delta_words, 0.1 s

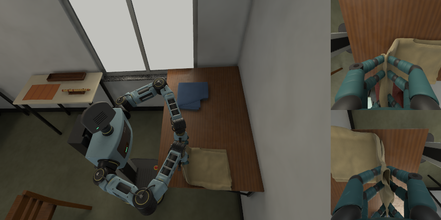R -53 1148 420, 0 100 5, -100 0 8, 1, tips 18 -10 128, 19 7 127, -19 7 127, -19 -8 128. L -46 1149 546, -1 100 -5, 100 0 -8, 3, tips 18 10 128, 19 -10 129, -19 -8 128, -19 8 128. Base. Camera 1326, -11 81 58, 99 13 0

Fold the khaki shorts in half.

R right 0 tipaway 0 close 1t500518491i500476485m500475484r500526484 L right 0 tipaway 0 close 3t500484492i500527483m500526484r500474484 B521501500
